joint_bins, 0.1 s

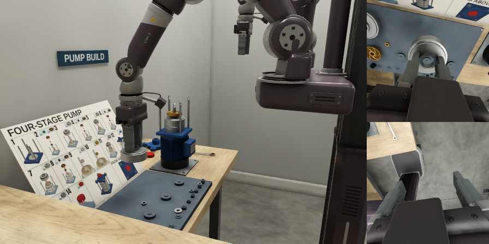R joints 25 -2 -3 134 0 51 -29, 287 -294 1155, 1 0 -100, 6 -100 0, 94. L joints 20 31 48 70 0 31 -17, 450 330 896, 0 0 -100, 6 -100 0, 33. Torso joints 777. Base. Camera -24 996 1180, 41 -88 -26, -91 -42 0

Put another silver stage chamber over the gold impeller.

128 128 128 128 128 128 128 255 119 115 132 132 128 133 137 63 128 128 128 128
